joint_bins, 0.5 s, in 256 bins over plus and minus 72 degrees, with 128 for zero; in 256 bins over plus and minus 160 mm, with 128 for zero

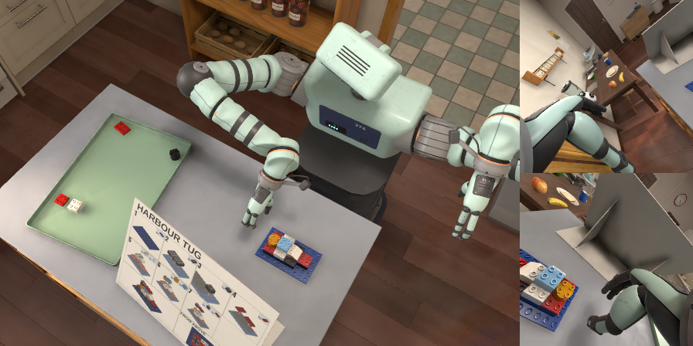R joints 127 57 -92 123 104 -99 138, 498 -79 101, 2 2 -100, 98 -21 1, 40, tips 13 13 104, 18 65 105, 3 65 105. L joints 151 105 -76 119 160 -142 114, 370 330 336, 0 0 -100, -97 -26 0, 81, tips 13 10 103, 18 -89 104, 3 -90 105. Torso joints 144. Base. Camera 945 186 1199, -44 -26 -86, -52 86 0

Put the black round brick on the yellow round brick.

125 167 126 150 125 128 118 128 128 128 128 128 128 128 128 128 128 128 128 128 128 128 128 128 255 128 128 128 128 128 128 128 128 128 128 128 128 128
